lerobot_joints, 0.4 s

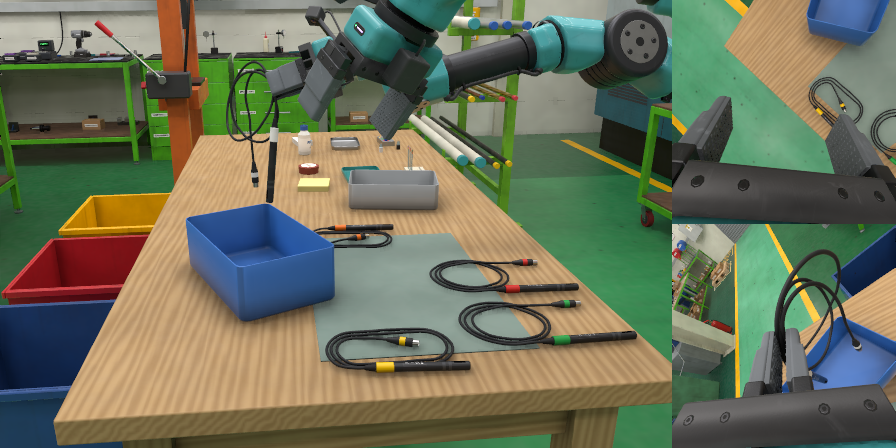R joints -12 62 45 -80 12 93, 1001 -102 320, 94 10 -31, -7 -88 -48, 8. L joints -10 55 30 -13 66 -48, 885 222 330, 51 -18 -84, -73 -60 -31, 94. Camera 883 912 445, 3 -94 -33, -100 -2 -1
{"right_j1.pos": -12.1, "right_j2.pos": 62.1, "right_j3.pos": 45.4, "right_j4.pos": -80.2, "right_j5.pos": 12.5, "right_j6.pos": 93.4, "right_grip.pos": 9, "left_j1.pos": -10.2, "left_j2.pos": 54.6, "left_j3.pos": 30.3, "left_j4.pos": -12.9, "left_j5.pos": 66.2, "left_j6.pos": -48.3, "left_grip.pos": 100}

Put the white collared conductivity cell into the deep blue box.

{"right_j1.pos": -11.1, "right_j2.pos": 63.2, "right_j3.pos": 45.5, "right_j4.pos": -76.0, "right_j5.pos": 12.8, "right_j6.pos": 79.9, "right_grip.pos": 0, "left_j1.pos": -10.2, "left_j2.pos": 54.7, "left_j3.pos": 30.3, "left_j4.pos": -12.9, "left_j5.pos": 66.3, "left_j6.pos": -48.3, "left_grip.pos": 100}
